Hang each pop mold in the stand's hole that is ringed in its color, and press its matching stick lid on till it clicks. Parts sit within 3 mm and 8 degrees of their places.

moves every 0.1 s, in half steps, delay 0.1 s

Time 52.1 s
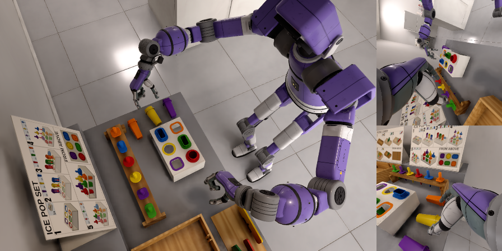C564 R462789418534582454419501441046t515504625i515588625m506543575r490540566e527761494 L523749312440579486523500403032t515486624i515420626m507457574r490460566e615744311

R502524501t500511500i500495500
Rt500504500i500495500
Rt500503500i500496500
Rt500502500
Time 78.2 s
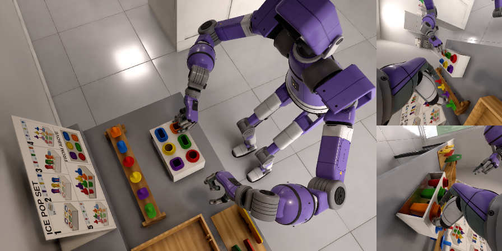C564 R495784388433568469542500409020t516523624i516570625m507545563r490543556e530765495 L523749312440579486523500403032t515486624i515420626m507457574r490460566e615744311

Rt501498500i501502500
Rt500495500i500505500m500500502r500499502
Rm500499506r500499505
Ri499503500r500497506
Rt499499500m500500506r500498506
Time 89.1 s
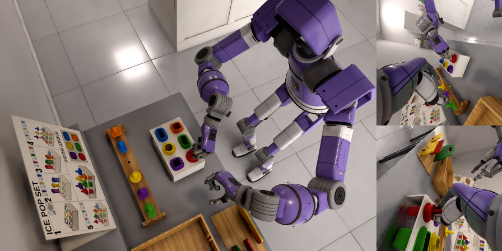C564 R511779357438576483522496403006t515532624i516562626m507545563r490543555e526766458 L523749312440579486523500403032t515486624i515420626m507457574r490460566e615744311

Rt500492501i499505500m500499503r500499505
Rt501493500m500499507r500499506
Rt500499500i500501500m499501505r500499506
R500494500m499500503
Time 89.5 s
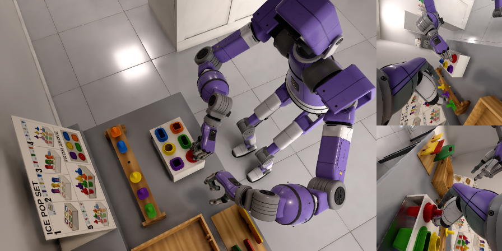C564 R511779357438576483522496403016t515524624i515567626m507544569r490541563e526766458 L523749312440579486523500403032t515486624i515420626m507457574r490460566e615744311

R501484498t500502500m500500502r500499503
R496468499m500500502
R484454501501502498500m500500502
R462452505m500500502
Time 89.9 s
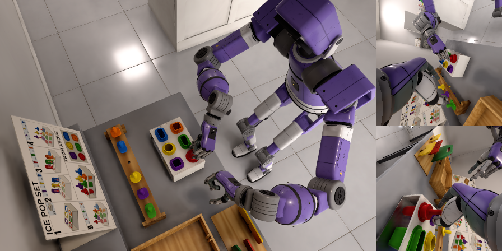C564 R510773357438577483522496402014t515526624i515568625m506544571r490540565e524763456 L523749312440579486523500403032t515486624i515420626m507457574r490460566e615744311

R434456508502504497500m500500502
R409468512502506497500m500500502
R390480514502506497500m500500502
R378492515503506495500
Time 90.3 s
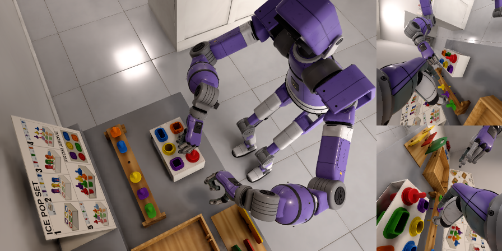C564 R491766360439578487518498402014t515526624i515568625m506543574r490540565e519755457 L523749312440579486523500403032t515486624i515420626m507457574r490460566e615744311

R375502515501506496500
R378510515501506496500
R377518517502508497500
R388524515502506497500
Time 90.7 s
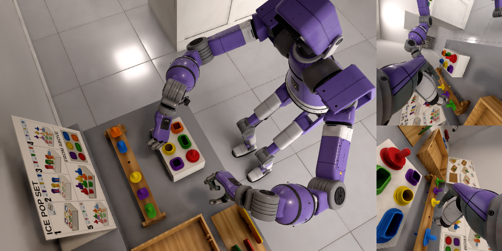C564 R464768364442581492513499401014t515526624i515568625m506543574r490540566e516748455 L523749312440579486523500403032t515486624i515420626m507457574r490460566e615744311

R395532515502506497500
R417530511503506499500
R445524506502504501500
R472516502500502500500
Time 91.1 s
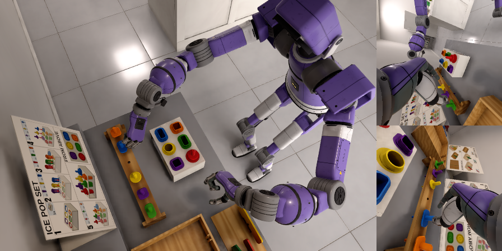C564 R445774367444582495509500400014t515526624i515568625m506543574r490540566e516742448 L523749312440579486523500403032t515486624i515420626m507457574r490460566e615744311

R490508500
hold
hold
R498508499t500498500i500502500
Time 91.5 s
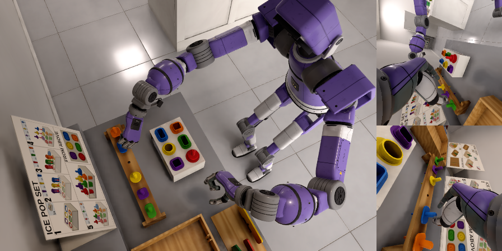C564 R444775367444582495509500400014t515526624i515568625m506543574r490540566e516742446 L523749312440579486523500403032t515486624i515420626m507457574r490460566e615744311

R496516499
R491524499i500501500
R488530499500502500500
R488530499
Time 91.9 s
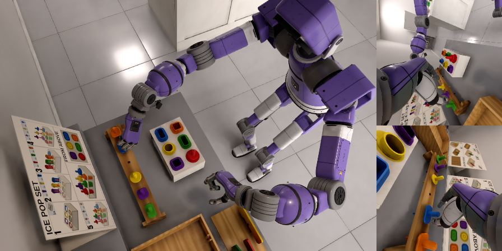C564 R442780367444583496508500400017t515524624i515569625m506543574r490540566e517742444 L523749312440579486523500403032t515486624i515420626m507457574r490460566e615744311

R491526499
R494518498
R496512499
hold
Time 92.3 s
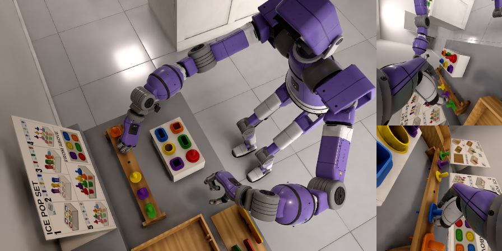C564 R441784366444583496508500400017t515524624i515569625m506543574r490540566e518742442 L523749312440579486523500403032t515486624i515420626m507457574r490460566e615744311

hold
hold
Rt500505500i500496500
hold
Ri500495500
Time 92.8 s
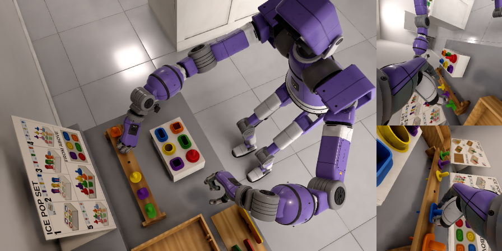C564 R441784366444583496508500400012t515528624i515566625m506543574r490540566e518742441 L523749312440579486523500403032t515486624i515420626m507457574r490460566e615744311

Rt500504500i500495500
Ri500495500
Rt500503500i500495500
Rt500504500i501495500
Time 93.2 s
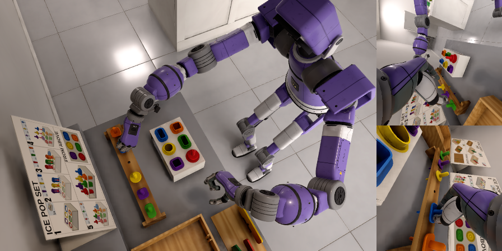C564 R441784366444583496508500400005t515532624i515561626m506543574r490540566e518742441 L523749312440579486523500403032t515486624i515420626m507457574r490460566e615744311

Ri501495500
Rt500501499i500497499
Rt501506498i501493497m500500498r500500499
Rt501512496i502489495m500500497r500500497
Rt501513496i502489496m500500497
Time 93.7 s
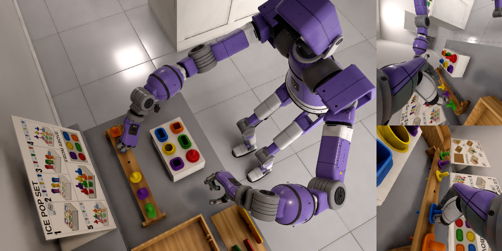C564 R441784366444583496508500400003t515532624i516558625m506544573r490540565e518742441 L523749312440579486523500403032t515486624i515420626m507457574r490460566e615744311

R500494500m500500497r500500497
R500484500m500500497r500500497
R500466500m500500497
R500446500m500500497r500500497
